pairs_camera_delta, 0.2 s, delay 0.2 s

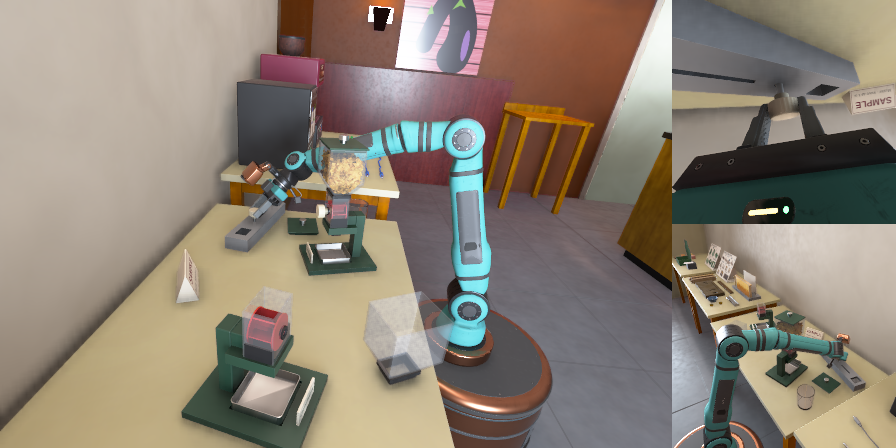R -284 -44 1272, -69 73 -2, 46 41 -79, 37. Camera 600, 9 -90 -42

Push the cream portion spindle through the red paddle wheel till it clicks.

position x=+1 y=-17 z=-8 rotation rx=+0.0 ry=-0.1 rz=-0.1 grip=-37
